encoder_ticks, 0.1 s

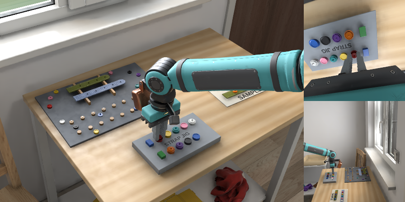R joints -6 -6 120 0 66 24, 563 54 48, 0 0 -100, 30 95 0, 15. Base. Camera 91 809 923, 43 -64 -64, -81 -59 4
1977,1981,3414,2045,2794,2318,15,0,0,2048

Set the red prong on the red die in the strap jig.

1978,1982,3416,2045,2790,2318,0,0,0,2048
